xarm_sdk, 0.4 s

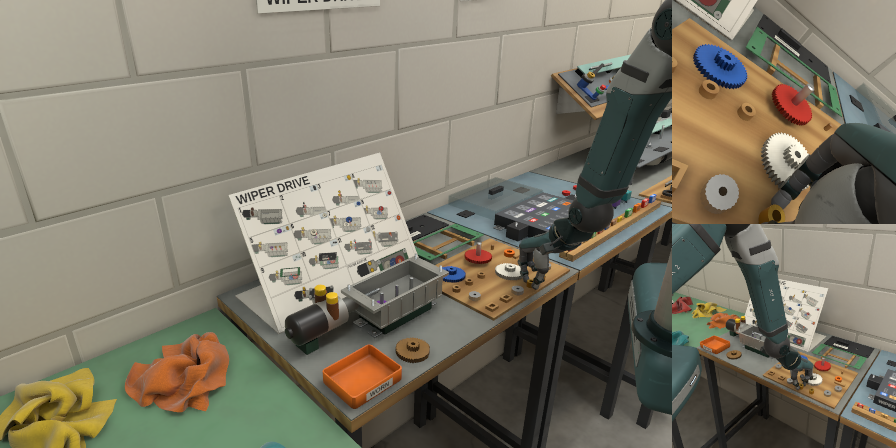R 402 351 874, -1 0 -100, 72 69 -1, 4, tips 15 34 125, 16 63 125, 6 43 74. Base. Camera -648 315 1472, 82 40 -41, 43 -90 -4
arm.set_servo_cartesian([402.5, 351.0, 874.2, -179.6, 0.0, 133.9])
arm.set_gripper_position(37)
arm.move_thumb(15.3, 34.0, 124.6)
arm.move_index(15.6, 63.2, 125.2)
arm.move_middle(6.5, 43.1, 73.8)
base.move(0.0, 0.0, 0.0)

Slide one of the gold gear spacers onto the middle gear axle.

arm.set_servo_cartesian([402.1, 351.7, 884.1, -179.6, -0.1, 133.9])
arm.set_gripper_position(3)
arm.move_thumb(16.3, 45.9, 120.5)
arm.move_index(16.6, 51.7, 122.0)
arm.move_middle(6.5, 43.1, 71.3)
base.move(0.1, 0.0, 0.0)
